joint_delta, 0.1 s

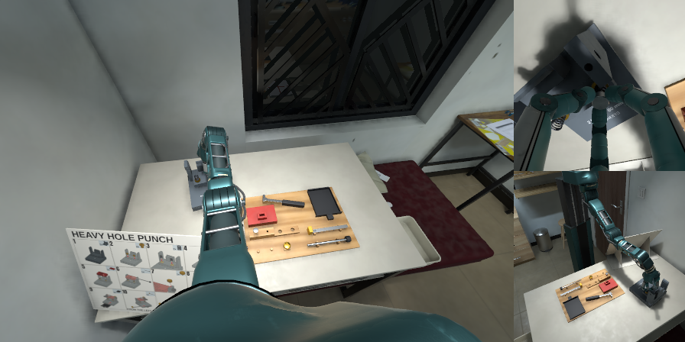R joints 14 52 45 20 -62 149, 688 -123 106, 0 0 -100, -98 -22 0, 15, tips 0 -14 152, 14 8 152, -14 8 152. Torso joints 684. Base. Head -26 50. Camera 99 -34 775, 57 -29 -77, -44 -90 0

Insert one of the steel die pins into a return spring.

R500500503500498501501t500499500i500500500m500500500 B500500500
